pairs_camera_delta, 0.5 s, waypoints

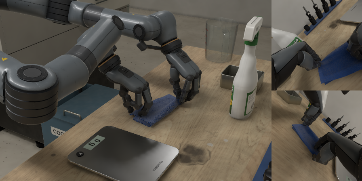R 1 53 1034, 6 90 43, 91 13 -40, 20, tips 17 30 123, 25 66 124, 6 67 124, -13 40 66. L 135 19 1074, -2 89 46, -75 -32 58, 0, tips 16 -38 124, 24 -53 126, 6 -55 125, -13 -48 121. Camera 536, -1 -89 -45

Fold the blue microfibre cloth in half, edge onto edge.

R: position x=+2 y=+2 z=-1 grip=-20 thumb thumb_x=+3 thumb_y=+25 thumb_z=-9 index index_x=-1 index_y=-14 index_z=-4 middle middle_x=+0 middle_y=-14 middle_z=-4 ring ring_x=+0 ring_y=+0 ring_z=-4 | L: position x=+0 y=+0 z=+0 thumb thumb_x=+7 thumb_y=-40 thumb_z=-22 index index_x=-2 index_y=+27 index_z=-13 middle middle_x=+0 middle_y=+12 middle_z=-6 ring ring_x=+0 ring_y=+0 ring_z=+0
